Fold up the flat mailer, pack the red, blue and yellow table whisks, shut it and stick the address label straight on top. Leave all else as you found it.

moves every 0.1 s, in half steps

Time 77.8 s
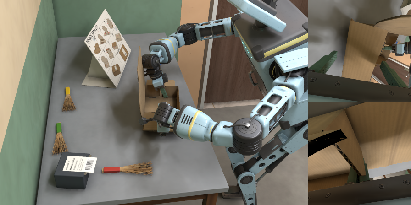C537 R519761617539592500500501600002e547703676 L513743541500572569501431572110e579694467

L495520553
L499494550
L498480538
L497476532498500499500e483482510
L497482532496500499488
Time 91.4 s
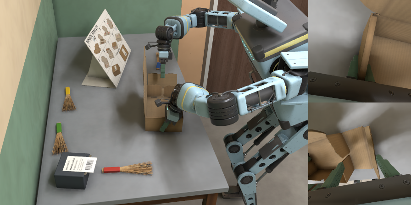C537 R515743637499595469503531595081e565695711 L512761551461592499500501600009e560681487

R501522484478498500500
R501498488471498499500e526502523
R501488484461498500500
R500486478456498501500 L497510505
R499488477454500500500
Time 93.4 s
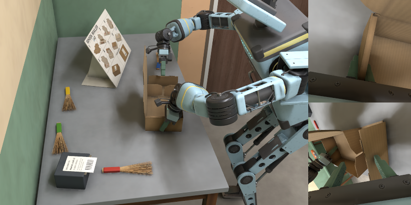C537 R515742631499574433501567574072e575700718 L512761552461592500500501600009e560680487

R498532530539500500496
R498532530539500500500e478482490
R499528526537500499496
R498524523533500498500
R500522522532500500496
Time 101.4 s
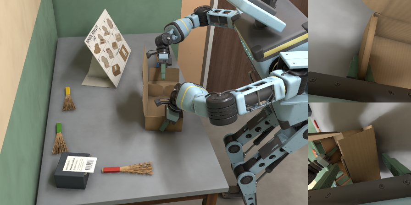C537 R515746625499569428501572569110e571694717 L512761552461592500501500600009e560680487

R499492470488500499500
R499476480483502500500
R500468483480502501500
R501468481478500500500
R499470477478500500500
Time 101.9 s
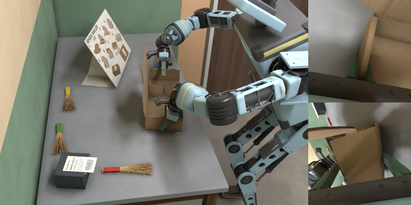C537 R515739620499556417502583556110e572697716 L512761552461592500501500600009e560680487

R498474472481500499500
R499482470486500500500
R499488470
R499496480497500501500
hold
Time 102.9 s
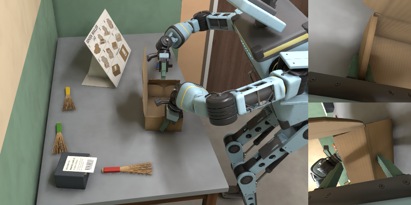C537 R515738615499549413502587549081e572701715 L512761552461592500501500600009e560680487

R499516509504500501482
R499512504509500501500
R500508500513500499497
R501508496520500499500
R500512493529500501495
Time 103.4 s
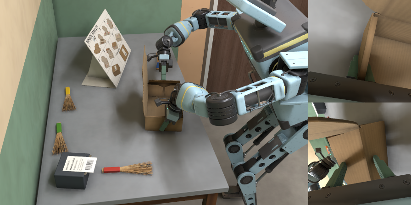C537 R515741616499560420502580560063e570697714 L512761552461592500501500600009e560681487

R500514493534498500500
R499516494534498500500
R499518494537500499500
R500520493539500500494
R498524492540500501500
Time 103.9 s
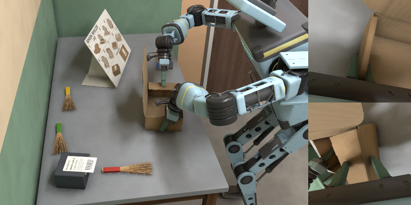C537 R515745614499583444502556583057e561690708 L512761552461592500501500600009e560681487

R498530492540500501500
R500536493540500499500e457478446
R501542496540500499491
R500542500540500499500
R500542500537500499489
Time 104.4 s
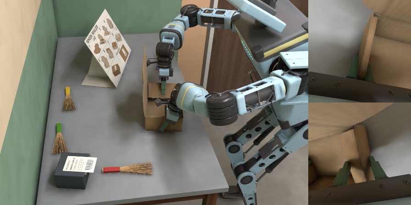C537 R515754614500598479502521598043e550685694 L512761552461592500500500600009e560681487

R500532507539500500500
R501524506535498502500
R502516508531500512503
R499512512526500523500
R500508510520498531497
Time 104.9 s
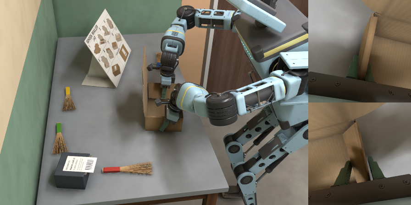C537 R515758616491599506502494600042e544683682 L512761552461592500500500600009e560681487

R500508507515496535485
R500510507509494536500
R504510501505494535490
R506510502502496526490
R506510502501496513490
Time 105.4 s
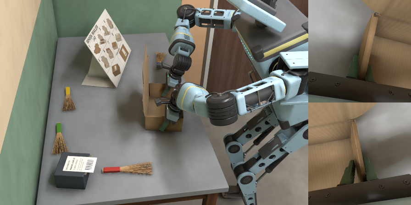C537 R515758618460591511502488599021e544682683 L512761552461592501502500600009e560680487

R504510501504498505490
R504508498504500501490
R504508498506500499491
R504506498503500499492
R503506495491500499492
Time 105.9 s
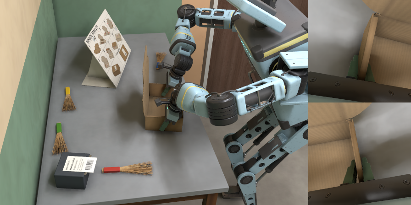C537 R515759619459591509502491600013e545682685 L512761552461592501502500600009e560680486

R503506495480500498493e514504532
R504506498486500500494
R503504499498498499495
R504504498501496498495
hold
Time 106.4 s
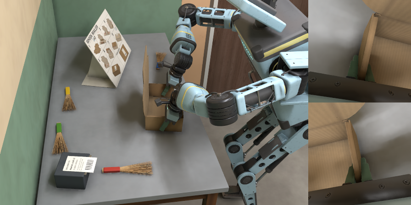C537 R515759619459591502503499600008e547683689 L512761552461592501502500600009e560680487

hold
R504504498497496498500
hold
R504506498497496498506
R504514498494496498500
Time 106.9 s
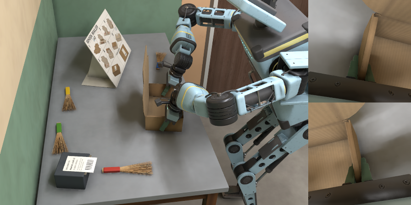C537 R515759619458591502503499600009e547683689 L512761552461592501502500600009e560680487

R504522498
R504528498494496498500
R504534498495496497506
hold
hold
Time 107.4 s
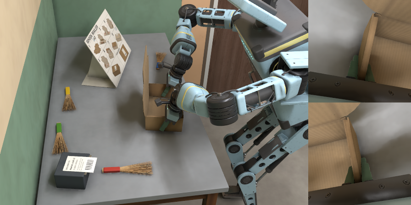C537 R515760618459591501503500600010e547684689 L512761552461592501502500600009e560680487

hold
R503526499
R503528499
R501530498
R501530498
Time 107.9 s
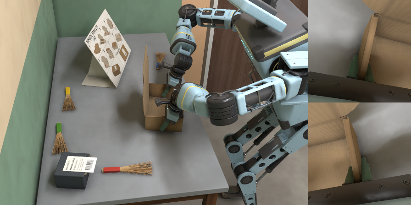C537 R515760618459591502503500600009e547684689 L512761552461592501502500600009e560680487

hold
hold
hold
hold
R501528498
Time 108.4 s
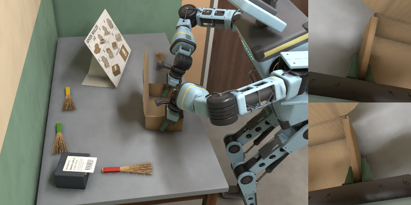C537 R515761618459591502503500600009e547684689 L512761552461592501502500600009e560680487

hold
R501530498
R501534498
R501538498
R501538498
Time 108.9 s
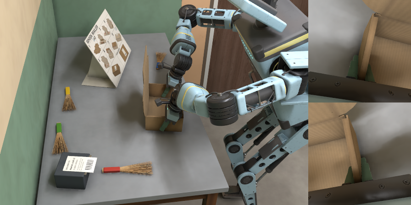C537 R515761619460591502503500600010e547684689 L513761552461592501502500600009e560680487

hold
hold
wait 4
R497502501500500500500 L497502501500500500500
hold
hold
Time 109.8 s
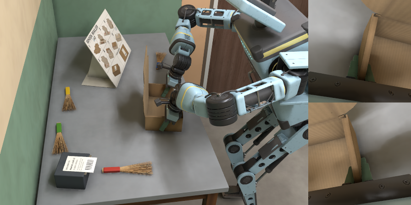C537 R515761619461592502503499600009e547684689 L512761552462592501502500600009e560680486

hold
hold
R500500500500500500500 L500500500
hold
hold
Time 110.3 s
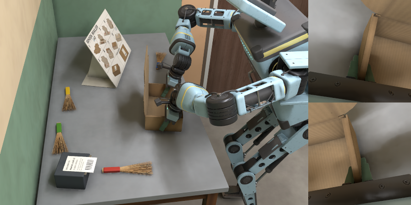C537 R515761619461592502503499600009e547684689 L512761552461592501502500600009e560680487

hold
hold
R500502500500500500515 L500502500500500500515
hold
hold
hold
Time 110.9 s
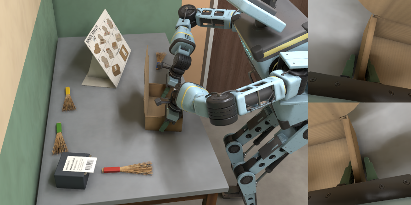C537 R515761619461592502503500600024e547684689 L512761552461592501502500600024e560680486

R504486498496496499512 L503484499498498499512
R509458497495496497500 L508452496497496493500
R514426500497498486503 L514422497499498484503
R520404499499500473500 L518410498498500474500
R512406518499500470500 L525418485499500470500e507446493
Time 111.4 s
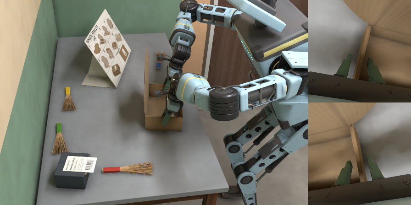C537 R518747618470596499502502600039e548676692 L515747552471596499501501600039e561672485

R491430555500500476500 L533438460498500467500
R475452585501500481500 L538456434500500466500
R466462598500500486500 L542466422501500467500
R461464602501500488500e543482557 L533476435500500476500
R461468605501500488500 L517490468499500487500
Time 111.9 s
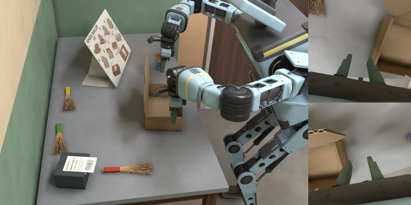C537 R512732639487599498502502600039e558669706 L524735536498600499501501600039e569666475

R461468605501500488500
R461468605501500488500 L500502500
R460466604501500488500
R461466602502500490500
R471474580501500491500
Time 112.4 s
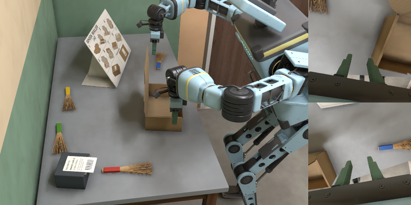C537 R502723667498600498502502600039e565668714 L525734535500600499501501600039e569666475

R487488540
hold
hold
hold
hold
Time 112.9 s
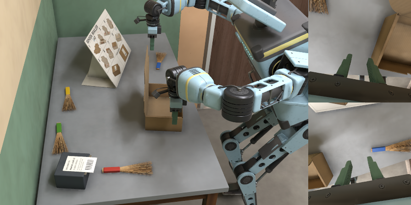C537 R501722672500600498502502600039e566668715 L525734535500600499501501600039e569666475

hold
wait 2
B503499504
B510495514
B521490529
B532485543
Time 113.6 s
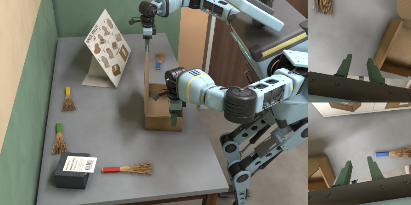C537 R491721666499600498496502600039e557668713 L523734531500600499495501600039e570666473

R492504502501500498500 B541481556
R494504501 L497502501 B548478565
B552476571
B554476573
B553476572
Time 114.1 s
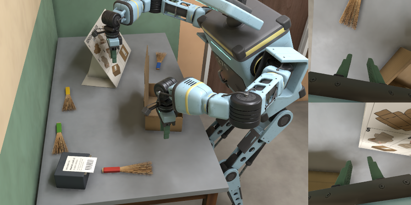C537 R448722634501600498471502596039e503668696 L513734511501600499471501596039e573666467

B550478568
B544481560
B535484549
B525488535
B515493521
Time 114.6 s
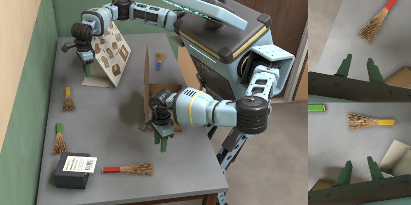C537 R423722603501600499454502589039e462668672 L510734494501600499453501589039e578666462

hold
hold
hold
hold
hold
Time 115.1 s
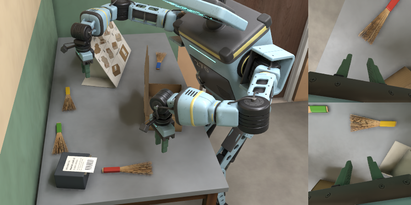C537 R424722602501600499454502589039e460668670 L511734494501600499453501588039e578666461

hold
hold
hold
R484512506498526506503
R466524513496550512504
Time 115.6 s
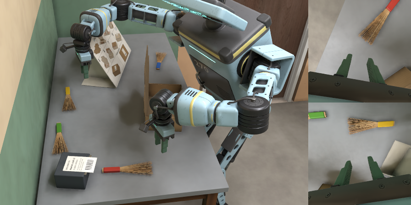C537 R421723603498600498465501594043e460668670 L511734493501600499453501588039e578666461

R463530518497560515500
R463530518496560517500
R461530517499560516500
R462530520501562516503
R462528520503562517500
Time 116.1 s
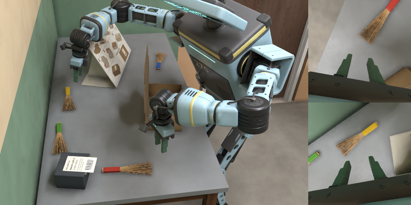C537 R411731608483598503521501598046e460671672 L510734493501600499453501588039e578666461

R462530523506560516500e496500485
R462528523507560515500
R464526521507560515500
R467530523510562514500
R467528523511562512500
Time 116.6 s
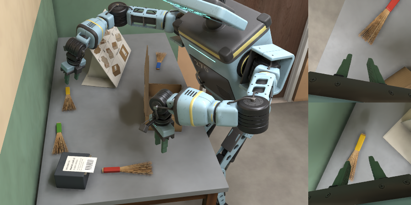C537 R401739614477595522570500571046e458673665 L510734493501600499453501588039e578666461

R467530523512560511500
R468528524513560509500
R470528523514560507500
R474526521515556506500
R484516513509536504500
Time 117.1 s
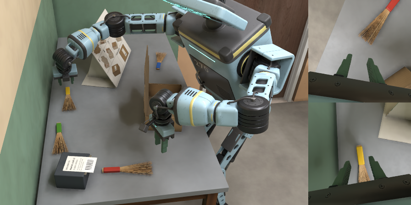C537 R394746620489589544597499526046e456679647 L510734493501600499453501588039e578665461

R495506504
hold
hold
hold
hold
R499498502
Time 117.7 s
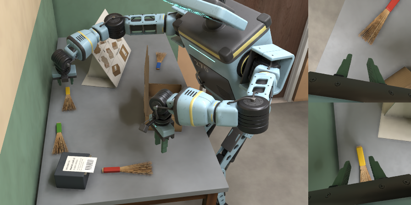C537 R393747620489589544597500524046e456680645 L510734493501600499453501588039e578665461

hold
hold
hold
R499538509500500500497
R499572519500502500496
R500576517
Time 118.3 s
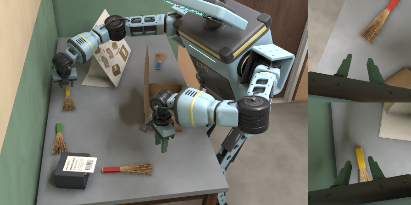C537 R393754622489589544597500523042e456684645 L511734493501600499453501588039e578666461

R498552506500500500496
R500532500
R500520500500500500494
hold
R500504500500500500494
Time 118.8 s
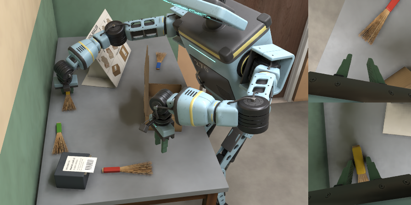C537 R393762623490589544597500523032e457688643 L511734493501600499453501588039e578665461

R500502500
R500502500500500500494
hold
R500502500500500500494
hold
R499502502500500500494
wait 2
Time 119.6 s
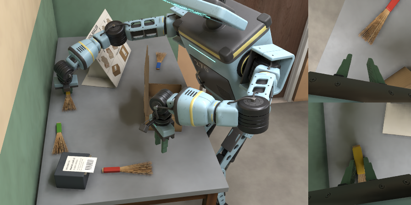C537 R393762623490589545597500523021e457688643 L511734493501600499453501588039e578665461

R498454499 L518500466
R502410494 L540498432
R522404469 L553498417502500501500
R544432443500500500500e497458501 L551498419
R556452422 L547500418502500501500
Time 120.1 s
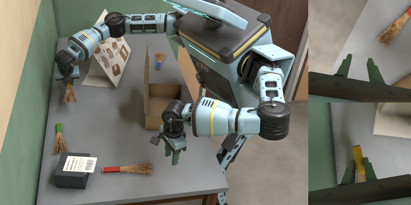C537 R399744615489589544597500524021e456679646 L521734475500600500453500588039e593667457

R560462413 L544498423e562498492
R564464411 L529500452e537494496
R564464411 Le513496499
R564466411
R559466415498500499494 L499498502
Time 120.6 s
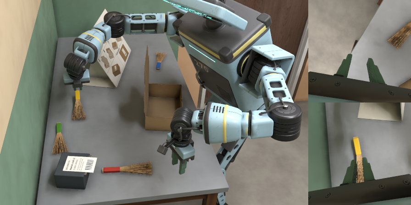C537 R416734590489589544597500524015e456673635 L526734467500600500453500588039e601667456

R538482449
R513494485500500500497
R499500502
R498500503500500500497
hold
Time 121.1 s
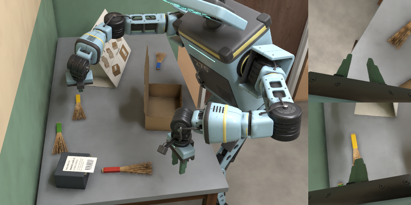C537 R419733586489589544597500524000e456673631 L526734467500600500453500588039e601667456

R500500500500500500524
R490512518494500498500
R476530545488502496540
R468542563483504496530
R467546565482502495500
